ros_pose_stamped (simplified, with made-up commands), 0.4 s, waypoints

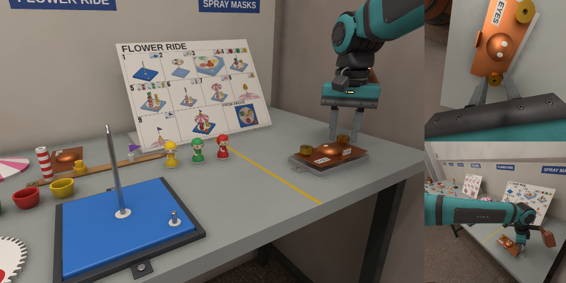R 744 -240 44, -1 0 -100, 79 61 0, 34. Camera 347 283 263, 85 -39 -36, -43 -90 -3
pose: {position: {x: 0.7438, y: -0.2399, z: 0.0445}, orientation: {x: -0.443, y: -0.897, z: 0.000, w: 0.003}}
gripper: {position: 0.0342}

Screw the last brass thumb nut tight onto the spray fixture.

pose: {position: {x: 0.7438, y: -0.2402, z: 0.0445}, orientation: {x: 0.086, y: -0.996, z: 0.000, w: 0.000}}
